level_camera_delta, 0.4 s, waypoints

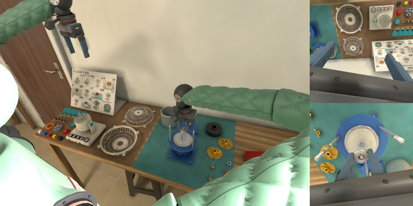R 92 613 602, 0 100 0, -93 0 37, 28. L -358 237 740, 0 100 0, -78 0 63, 110. Base. Camera 1571, -5 59 81, 100 8 0

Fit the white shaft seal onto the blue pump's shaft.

R500505500500500500489 L500500500 B500500500
